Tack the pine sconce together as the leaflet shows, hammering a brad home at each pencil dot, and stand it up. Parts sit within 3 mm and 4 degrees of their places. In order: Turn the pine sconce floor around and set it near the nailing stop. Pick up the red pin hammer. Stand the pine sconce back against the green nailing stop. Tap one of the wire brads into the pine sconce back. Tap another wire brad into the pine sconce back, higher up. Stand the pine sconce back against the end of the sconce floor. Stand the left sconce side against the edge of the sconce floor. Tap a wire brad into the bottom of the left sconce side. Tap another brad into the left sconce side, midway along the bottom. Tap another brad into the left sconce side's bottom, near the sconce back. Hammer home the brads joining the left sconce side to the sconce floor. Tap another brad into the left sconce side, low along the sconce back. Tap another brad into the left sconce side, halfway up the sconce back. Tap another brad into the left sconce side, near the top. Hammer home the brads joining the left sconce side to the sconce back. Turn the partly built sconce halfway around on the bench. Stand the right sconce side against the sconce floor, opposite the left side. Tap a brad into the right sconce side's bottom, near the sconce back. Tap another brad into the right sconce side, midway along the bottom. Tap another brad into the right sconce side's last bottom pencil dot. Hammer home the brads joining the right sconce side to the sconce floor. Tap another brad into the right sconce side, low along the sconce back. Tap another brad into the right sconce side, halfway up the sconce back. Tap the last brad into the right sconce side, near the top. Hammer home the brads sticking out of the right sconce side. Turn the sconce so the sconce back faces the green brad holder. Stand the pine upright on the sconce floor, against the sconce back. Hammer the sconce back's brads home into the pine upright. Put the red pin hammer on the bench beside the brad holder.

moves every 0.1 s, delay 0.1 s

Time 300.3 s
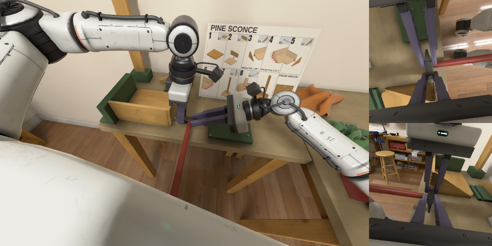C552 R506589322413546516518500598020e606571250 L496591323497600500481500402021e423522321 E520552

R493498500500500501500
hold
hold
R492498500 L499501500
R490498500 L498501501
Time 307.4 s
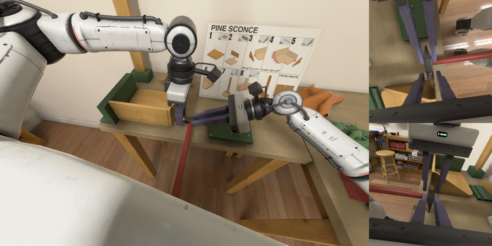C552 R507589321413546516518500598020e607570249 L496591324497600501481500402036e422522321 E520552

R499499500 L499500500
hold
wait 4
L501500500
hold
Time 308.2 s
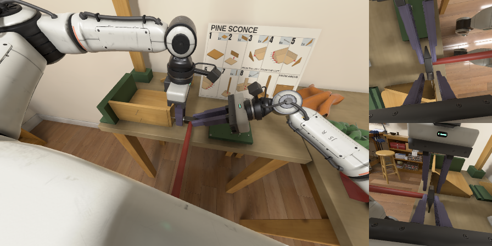C552 R507589321413546516518500598020e607570249 L495591324497600501481500402036e422522321 E520552

hold
hold
R518498498499499498500
R534495498499499496500 L501497500
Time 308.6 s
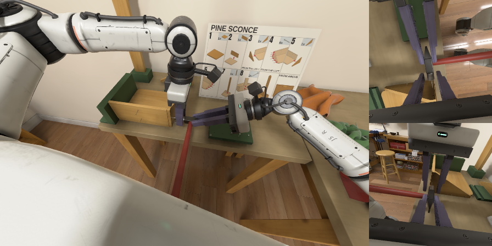C552 R508589321413547515517500598020e607570249 L496591324497600501481500402036e423522321 E520552

R535490511 L505483499500500499500
R528486526 L510470498499500497497
R523483541 L520470498498500494500e507487499
R520482547 L531477497498500491500e512489500
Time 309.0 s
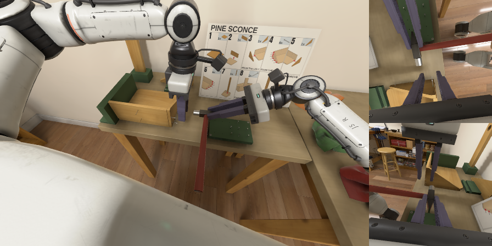C552 R522584329414550514516500599020e609566250 L499582323500600500481500402036e423520321 E520552

R526484538 L547486497498500487493
R536487523 L560492497497500483489
R547490507 L564496496496500482500
R553492495 L560499496497500483500
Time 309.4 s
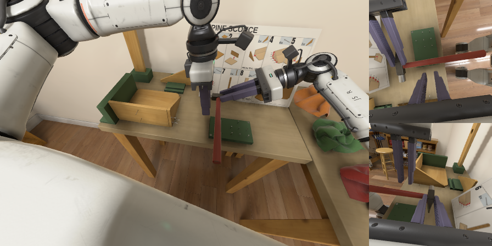C552 R536577342414550514516500599020e604558260 L521576322521598496481500402022e431518322 E520552

R556493490 L549510497498500487500e518512503
R556493489 L537523497499500492500e516513502
R556493489 L525533497
R552494490 L517535497500499498500
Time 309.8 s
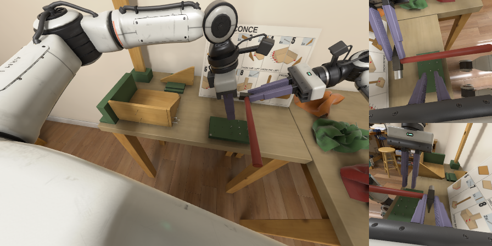C552 R561574338414550515517500599020e610554255 L541582320536593493481500402022e441524323 E520552

R532495494499500500500 L509522499
L502507500
R499500500 L499501500
hold
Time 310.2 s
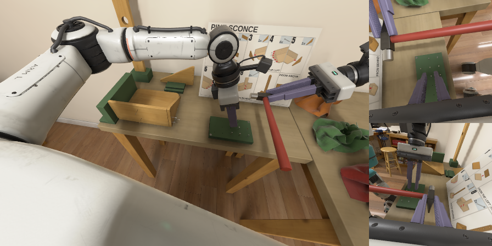C552 R572572336415550514516500599020e612550254 L544590320537593493481500402022e444529324 E520552

hold
hold
L500507499
L500514499
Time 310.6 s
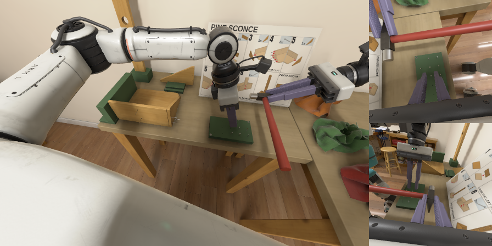C552 R572573336415550514517500599020e612550254 L544590320537593493481500402022e444529324 E520552

L500514500
L500508500
L500504500
hold
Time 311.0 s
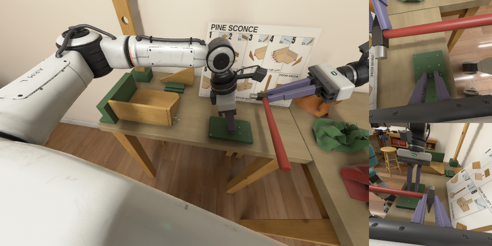C552 R572573336415550514517500599020e612550254 L544596320537593493481500402022e444532324 E520552

hold
L500500500500500500478
hold
hold
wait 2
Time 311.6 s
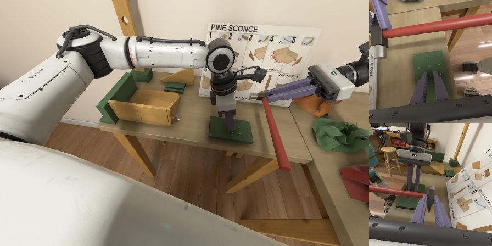C552 R572573336415550514517500599020e612550254 L544596320537593493481500402007e444532324 E520552

hold
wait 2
L499489500
L496480500500500501500
L481483503501500507500
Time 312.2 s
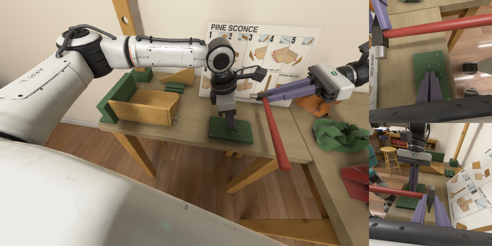C552 R572573336415550514517500599020e612550254 L544594320537593493481500402002e444531324 E520552

L465491506503500513500e493482499
L456495508503500515500e490480498
L453496508503500516500
L454497508503500517500
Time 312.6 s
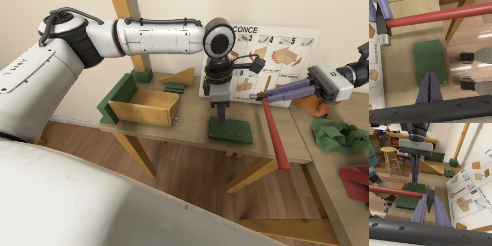C552 R572573336415550514517500599020e612551254 L531589322522597496482500402002e440524323 E520552

L457499508502500515500
L465508507502501510500
L472517505501501506500
L479520504
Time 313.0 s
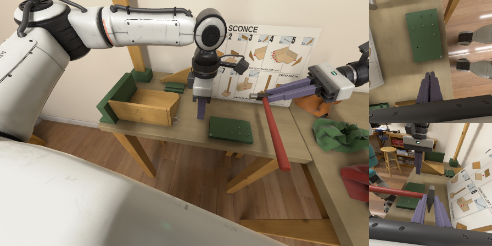C552 R572573336415550514517500599020e612550254 L513589325502600500481500402002e436521323 E520552

L485520503e488506500
L494517501
L503514499
L507513499
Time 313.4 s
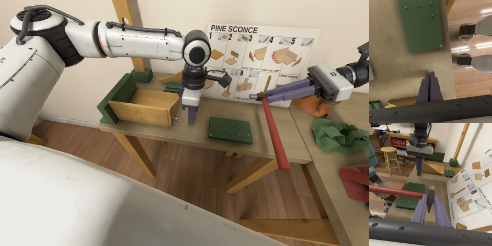C552 R572573336415550514517500599020e612551254 L506598327500600500481500402002e431525323 E520552

L504515499
L502509499
hold
hold
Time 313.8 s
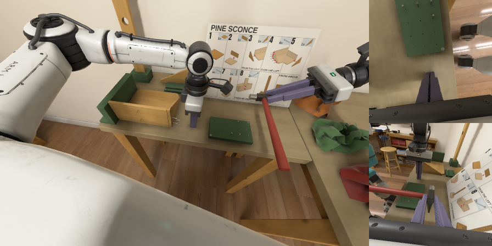C552 R572574336415550514517500599020e612551254 L508603326500600500481500402002e433527323 E520552

hold
L501500500500499500510
L501500500500499500506
L500500500500500500508
hold
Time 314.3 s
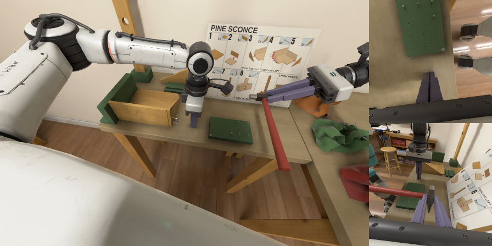C552 R572573336415550514517500599020e612551254 L508603326500600500482500402002e434527323 E520552

L500501500
hold
L499500500
L493500501
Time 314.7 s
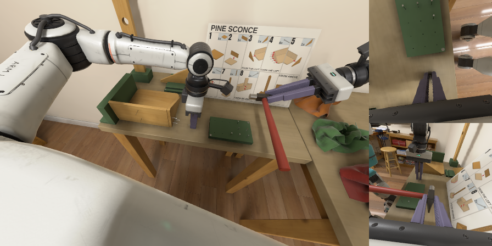C552 R572573336415550514517500599020e612551254 L508603326500600500481500402010e434527323 E520552

L488500502
L491501502
hold
L499501500
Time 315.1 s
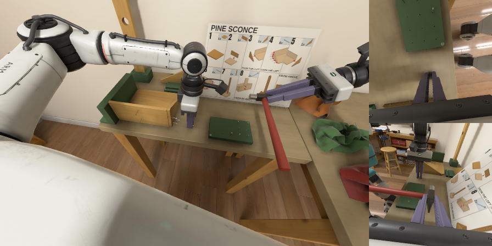C552 R572573336415550514517500599020e612551254 L505603327500600500481500402010e430527323 E520552

L499501500500500500490
hold
hold
hold
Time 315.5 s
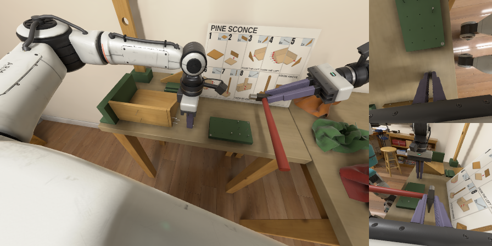C552 R572573336415550514517500599020e612551254 L505603327500600500481500402002e430527323 E520552

hold
hold
L494491501
R497499498 L489479502
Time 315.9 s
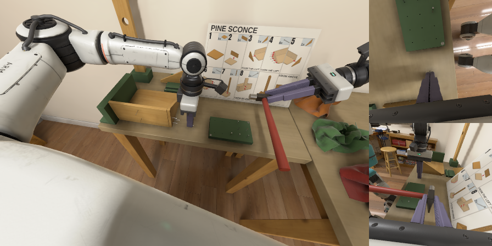C552 R572574336415550514517500599020e612551254 L505603327500600500481500402001e430527323 E520552

R479497490 L486469504500500501500
R460495481 L484465504500500502500e488481495
R450494475 L482462505501500502500
R447493473 L481462505501500502500
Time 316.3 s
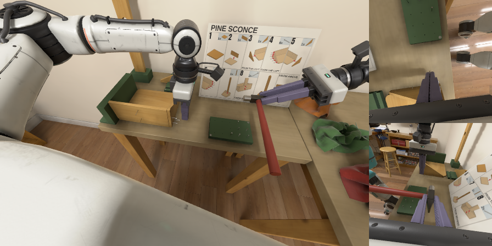C552 R563573332415550515517500598020e615554249 L499591328499600500481500402001e424522321 E520552

R446493473 L487474503
R446494474
R450501479
R455508486
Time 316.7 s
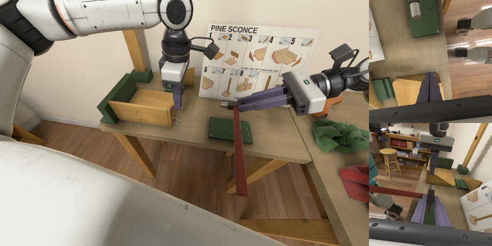C552 R539570321415550515517499598020e618559242 L493580330497600501481501402001e420517319 E520552

R460518495 L500500500500500501500
R466526502
R479519503
R492507501
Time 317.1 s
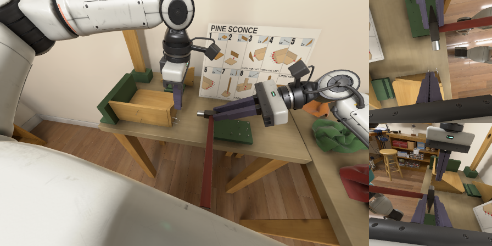C552 R522578318415550515517500599020e614564245 L493580330496600501481500402001e421517319 E520552

hold
hold
R491499502 L496503492
R483499504499501500500 L492505484
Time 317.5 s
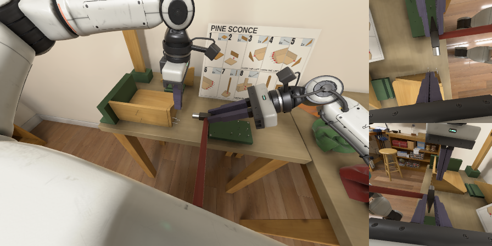C552 R520580318415550514517500599020e613565245 L493580330496600501481500402001e421517319 E520552

R479499505 L491503486
R481500505500501502500 L493501493
R487504504500500505500 L495501498
R492507502500500507500 L495501500499500500500
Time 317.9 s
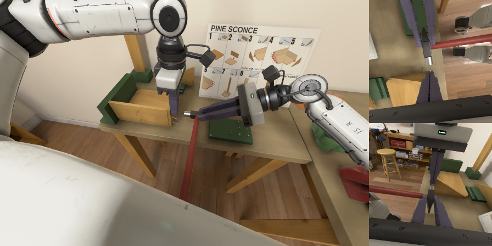C552 R511580321415550516518500598020e610565250 L490582325496600501481501402001e417518318 E520552

R497504501
hold
hold
hold
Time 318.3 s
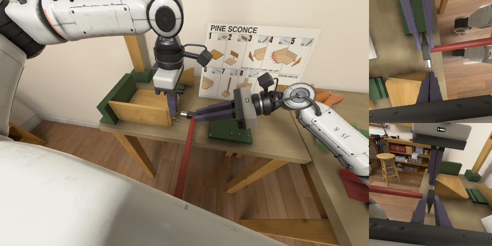C552 R509582321412544516518500598020e608569249 L489582325497600501481500402001e416518318 E520552

R496500500
R491500501e499498504
R488499501500500502500
R488498501
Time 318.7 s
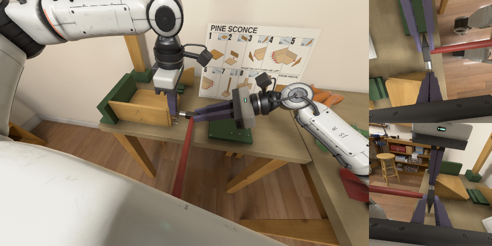C552 R507582321412545516518500598020e608568250 L489582325497600501481500402001e416518318 E520552

R486497500500500502500
R482497501500500503500
R482497500
R483497500 L498500500
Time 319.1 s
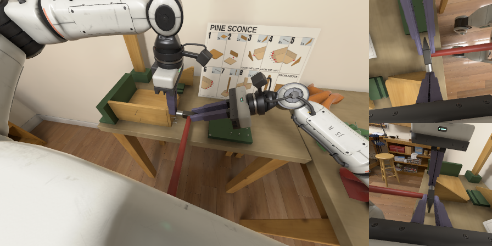C552 R505581322412544517518500598020e606568251 L488581325496600501481500402001e415518318 E520552

R487497500499499502500 Le499496499
R491498499
R491498499
R492498499500500502500 L498501500
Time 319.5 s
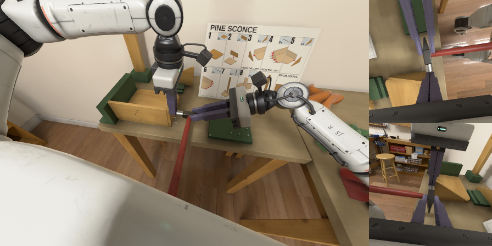C552 R506582322412544516518500598020e607568251 L489581325497600501481500402001e415517318 E520552

hold
hold
L497501500500500500533
hold
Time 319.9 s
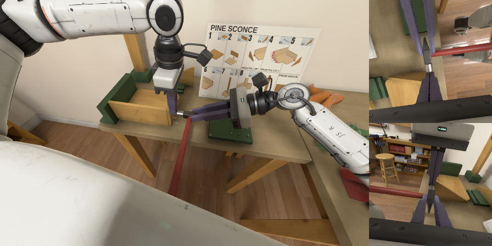C552 R506582322412544517518500598020e607568250 L489581325497600501481500402001e415517318 E520552

hold
L497500500500500501500
hold
L498500501
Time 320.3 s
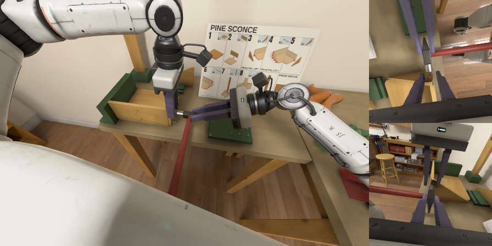C552 R506581322412544517518500598020e607568250 L489581324497600501481500402034e415517318 E520552

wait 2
R493499500
R494499501 L499501501
R494499501499500501500 L504501500
L510502499
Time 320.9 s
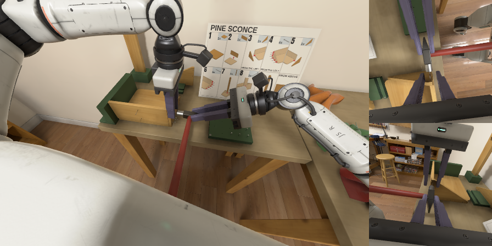C552 R506581322412544516518500598020e607568250 L489582325497600501481500402034e416517318 E520552

L513502498
L513502498
L511502499
L509503499
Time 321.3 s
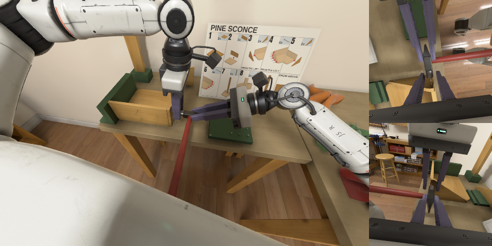C552 R506581322412544517519500598020e607568251 L494582324496600501481500402034e421517319 E520552

hold
hold
hold
L500500500500500500466
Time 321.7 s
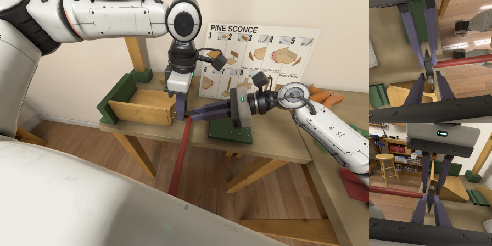C552 R506581322412544517519500598020e607568251 L497583324496600501481500402034e423517320 E520552

hold
hold
hold
hold
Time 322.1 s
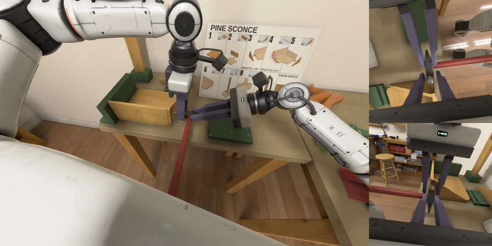C552 R506581322412544517518500598020e607568251 L497583324496600501481500402024e424517320 E520552

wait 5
L498500500
hold
hold
R492499500 L497500501
R491498500
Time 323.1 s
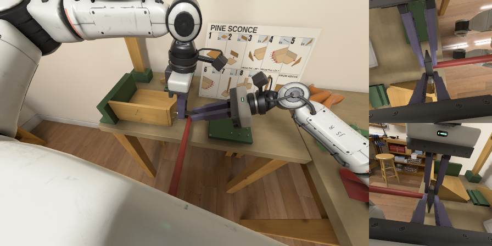C552 R506581322412544516518500598020e607568251 L497583324496600501481500402021e424517320 E520552

R489498500 L496500501
R487498500500499503500
hold
hold
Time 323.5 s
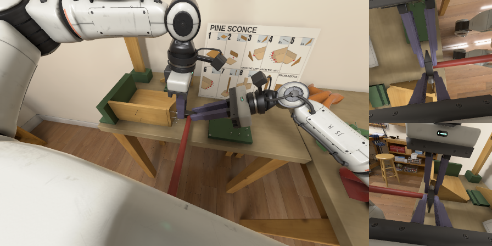C552 R505581322412544516518500598020e606568251 L496583324496600501481500402021e423517320 E520552

hold
R486498500
R484498500
R482498500500500503500 L496500500
R479498499500500504500
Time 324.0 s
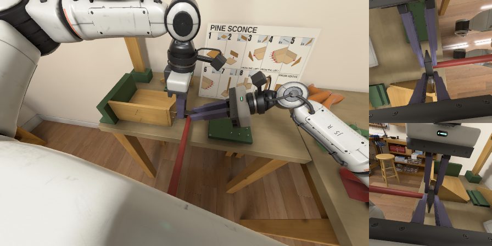C552 R505581322412544516518500598020e606568251 L496583324496600501481500402020e423517320 E520552

L496500500
R479498500
hold
hold
